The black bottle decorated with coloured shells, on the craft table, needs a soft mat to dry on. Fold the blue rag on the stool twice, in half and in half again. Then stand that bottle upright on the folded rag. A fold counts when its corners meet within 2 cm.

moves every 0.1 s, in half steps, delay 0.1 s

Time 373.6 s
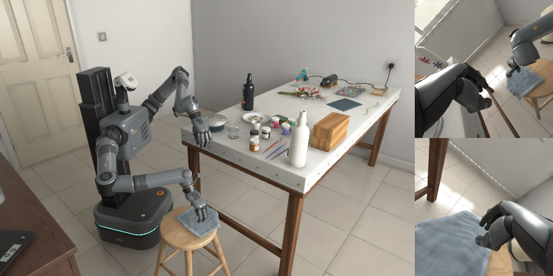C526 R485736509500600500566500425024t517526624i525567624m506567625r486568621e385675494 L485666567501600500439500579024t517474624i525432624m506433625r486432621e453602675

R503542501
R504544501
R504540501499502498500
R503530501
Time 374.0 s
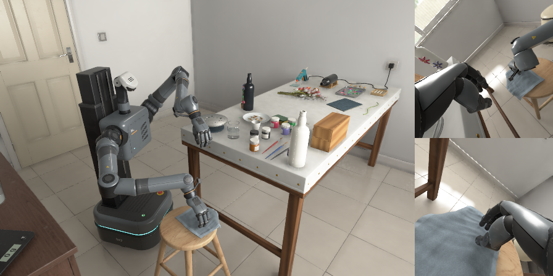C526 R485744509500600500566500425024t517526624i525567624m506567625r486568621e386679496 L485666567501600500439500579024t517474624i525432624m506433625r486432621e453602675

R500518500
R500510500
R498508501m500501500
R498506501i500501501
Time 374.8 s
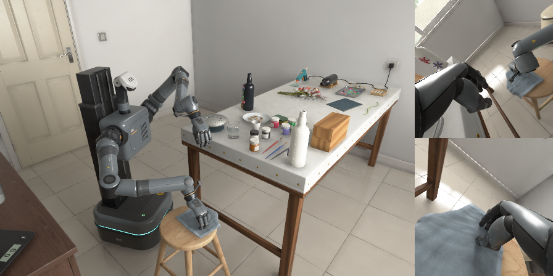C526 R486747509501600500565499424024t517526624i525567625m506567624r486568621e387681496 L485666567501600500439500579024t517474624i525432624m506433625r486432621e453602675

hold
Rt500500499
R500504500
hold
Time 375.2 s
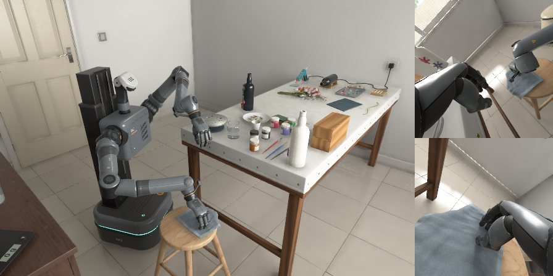C526 R486747509501600500565499424025t517526623i525567625m506568624r486568621e387681496 L485666567501600500439500579024t517474624i525432624m506433625r486432621e453602675

Rm500501501
Ri500502500
Rt500502500i500499500m500500501r500495500
Rt500506499i500496499m500499499r501494500
Rt501508499i500495499m500498499
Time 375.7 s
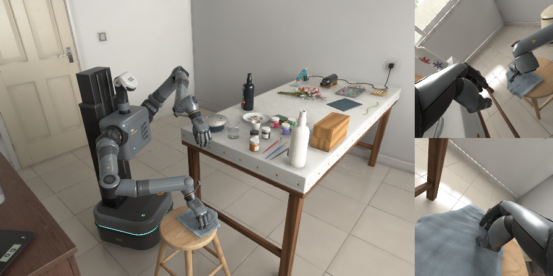C526 R486747509501600500565499424024t517526623i525567624m506567625r486566621e387681496 L485666567501600500439500579024t517474624i525432624m506433625r486432621e453602675

Rt501506499 L500500500
R498504501t500502500
Rt500499501i500500501r500499500
Rt500497501m500500501
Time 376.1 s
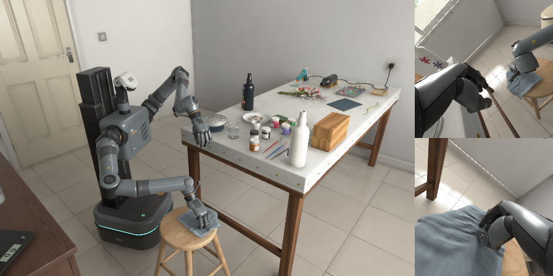C526 R486747509501600500565499424015t517532622i525563624m506565624r486562621e387681496 L485666567501600500439500579024t517474624i525432624m506433625r486432621e453602675

R496504501501498502500r500498500
R493504498501496502500m500499501r500498500
R486504496501490502500r500498500
R477504493501484502500
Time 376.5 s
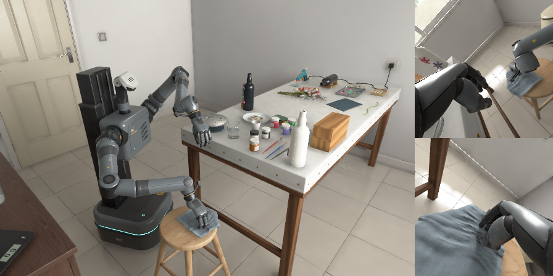C526 R485747509501600500567500426017t518530623i525563625m506565624r486560621e386680496 L485666567501600500439500579024t517474624i525432624m506433625r486432621e453602675

R470504491499480503500r500499500
R468504491499478503500
R468504491501478502500
R465504490501478502500
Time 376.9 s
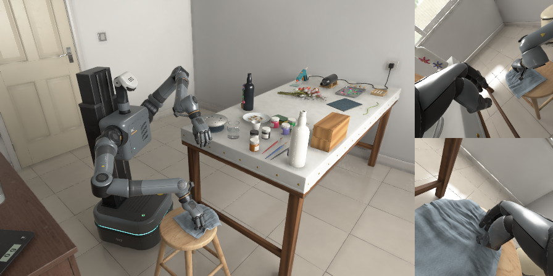C526 R480747508500600499577500436017t518530623i525563625m506564624r486559621e380677494 L485666567501600500439500579024t517474624i525432624m506433625r486432621e453602675

R465504490501476502500
R465504490501476502500
R467504489500478500500
R470504491500478500500
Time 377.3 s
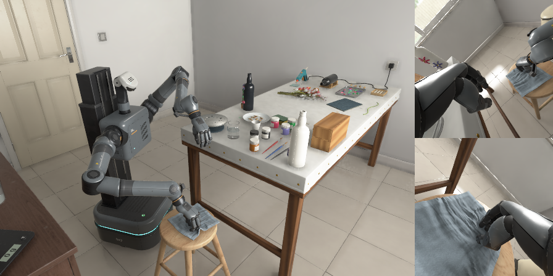C526 R473747506500600499587500450017t518530623i525563625m506564624r486559621e372671491 L485666567501600500439500579024t517474624i525432624m506433625r486432621e453602675

R474504491501482502500
R479504494501488502500
R487504498501494502500
R494504500
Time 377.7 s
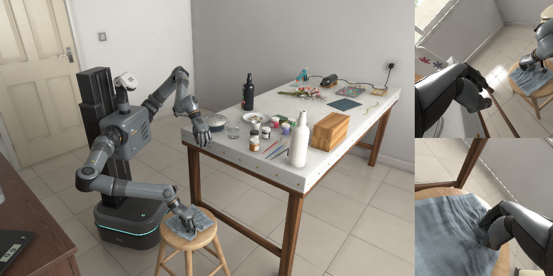C526 R468747504500600499592500460017t518530623i525563625m506564624r486559621e366667491 L485666567501600500439500579024t517474624i525432624m506433625r486432621e453602675

hold
hold
R497502499t499498501r500501500 L498508492t500503500i500497500m500497500r500497500
R497498499t499496501i500503500m500503500r500505500 L493520483501496502500
R498492501t499494501i501506500m500505500r499509500 L488538468501492502500m500497500
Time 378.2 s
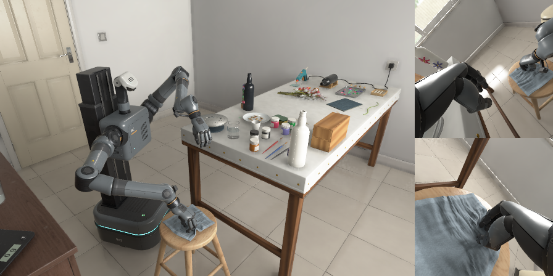C526 R468747504500600500592500460018t518530623i525563625m506564624r486559621e366666491 L485667567501600500439501579025t517474624i525432624m506432625r486432621e453602674

R500484500t500494500i501507500m500506500r499509500 L484554455500490500500
R501476497r499508500 L480570448500490500500e506508433
R501470496 L479578446498490501500e507514427
R503466489 L479582446498490501500e508522426
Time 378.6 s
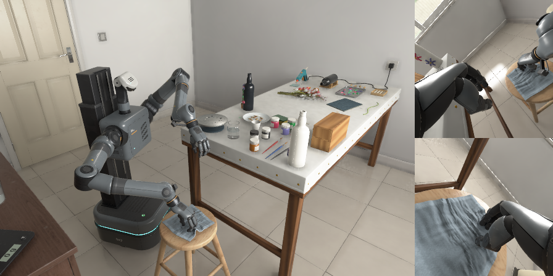C526 R468744504499600500592500460030t517524624i526570625m506570625r486568621e365664490 L482678558500600501434499575030t516476624i526430624m506430625r485429621e454603663

R507464481500504500500 L480584448498492501500e510530426
R511472467500506500500 L481590453500492500500
R510482459500508500500 L482590455499494498500
R512490457500508500500 L483592459499494498500
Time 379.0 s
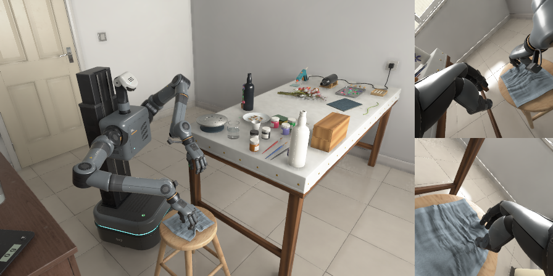C526 R469737499499600499591500458031t517523623i526571625m506571625r485571621e365661490 L477696546499600500429499570030t516476624i526430624m506429625r485429621e456609647

R512494458500508500500 L484592463e509556441
R510496465500506500500 L487594466498496501500e506560446
R509496470500506500500 L488594468e505566450
R507498475 L490588474e506566458
